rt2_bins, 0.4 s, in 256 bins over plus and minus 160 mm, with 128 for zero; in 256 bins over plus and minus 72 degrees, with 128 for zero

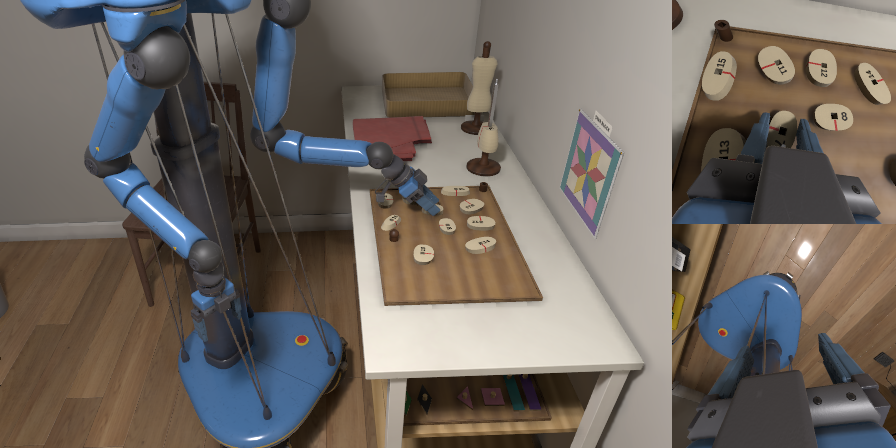R 92 -216 692, 0 0 -100, -27 -96 0, 94. L 449 339 832, 65 29 -70, 40 -92 0, 40. Base. Camera 835 -899 1683, -40 71 -58, 88 48 -3

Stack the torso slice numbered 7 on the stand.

0 128 128 128 128 128 128 0 136 153 178 128 129 143 151 128 128 128
